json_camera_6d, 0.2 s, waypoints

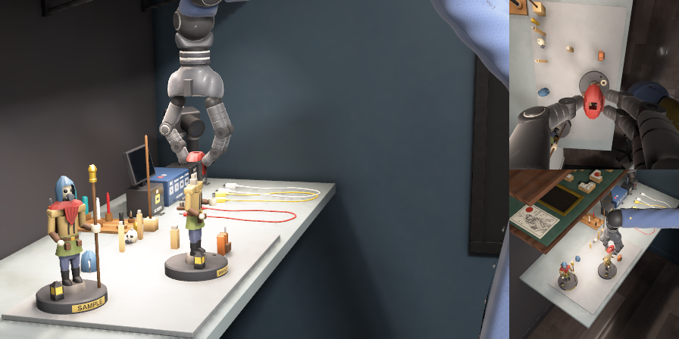R -115 -31 1655, 1 98 20, 96 5 -26, 32, tips 0 -29 176, 15 26 178, -15 27 178. Base. Camera 548, -2 -98 -20
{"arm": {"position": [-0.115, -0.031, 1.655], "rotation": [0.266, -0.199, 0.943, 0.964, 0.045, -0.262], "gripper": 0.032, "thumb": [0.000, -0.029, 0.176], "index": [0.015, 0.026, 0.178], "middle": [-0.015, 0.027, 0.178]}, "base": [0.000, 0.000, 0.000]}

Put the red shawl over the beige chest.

{"arm": {"position": [-0.118, -0.015, 1.635], "rotation": [0.262, -0.191, 0.946, 0.965, 0.036, -0.260], "gripper": 0.018, "thumb": [0.000, -0.022, 0.174], "index": [0.015, 0.020, 0.176], "middle": [-0.015, 0.020, 0.176]}, "base": [0.000, 0.000, 0.000]}
